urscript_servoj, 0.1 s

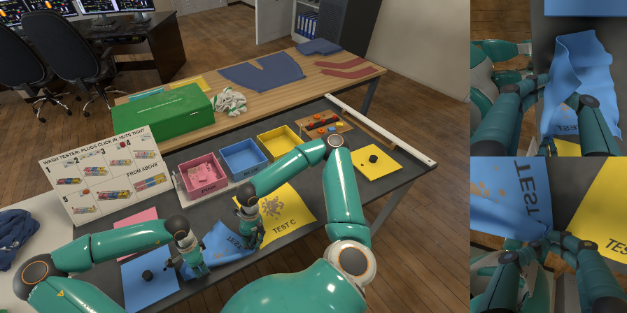R joints 134 64 -90 132 116 -72 157, 320 -79 32, -22 7 -97, 37 -92 -15, 0, tips 0 -7 144, 12 6 145, -12 7 146. L joints 138 70 -97 135 -63 69 86, 318 109 34, -21 -7 -98, 98 -1 -21, 0, tips 0 7 144, 12 -6 146, -12 -5 146. Torso joints 336. Base. Camera -13 68 850, 66 -24 -71, -42 -90 -9
servoj([2.3314, 1.1128, -1.5756, 2.2964, 2.0221, -1.2508, 2.7484]) # right
rq_move(255) # right
set_thumb([0.000, -0.007, 0.144]) # right
set_index([0.012, 0.006, 0.145]) # right
set_middle([-0.012, 0.007, 0.146]) # right
servoj([2.4159, 1.2184, -1.6858, 2.3564, -1.1008, 1.2121, 1.4994]) # left
rq_move(255) # left
set_thumb([0.000, 0.007, 0.144]) # left
set_index([0.012, -0.006, 0.146]) # left
set_middle([-0.012, -0.005, 0.146]) # left
set_torso([0.336])
set_base([0.000, 0.000, 0.0000])

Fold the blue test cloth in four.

set_thumb([0.000, 0.000, 0.141]) # right
set_index([0.012, 0.002, 0.143]) # right
set_middle([-0.012, 0.001, 0.143]) # right
servoj([2.4137, 1.2181, -1.6869, 2.3573, -1.1042, 1.2102, 1.5005]) # left
rq_move(246) # left
set_thumb([0.000, 0.015, 0.145]) # left
set_index([0.012, -0.014, 0.146]) # left
set_middle([-0.012, -0.014, 0.146]) # left
